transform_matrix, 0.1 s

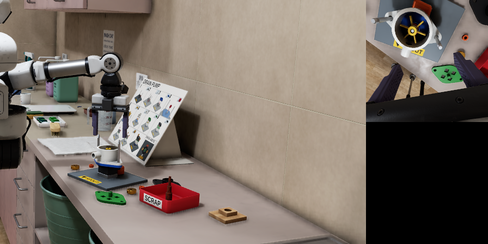R 618 166 1083, 1 0 -100, 77 -63 1, 85. Base. Camera -60 -1390 1434, 51 84 -18, 86 -51 6
matrix: 0.633 0.774 0.010 0.618 0.774 -0.633 0.000 0.166 0.007 0.008 -1.000 1.083; gripper: 0.085
base: 0.000 0.000 0.000

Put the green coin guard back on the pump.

matrix: 0.634 0.774 0.004 0.599 0.774 -0.634 -0.006 0.116 -0.002 0.007 -1.000 1.070; gripper: 0.051
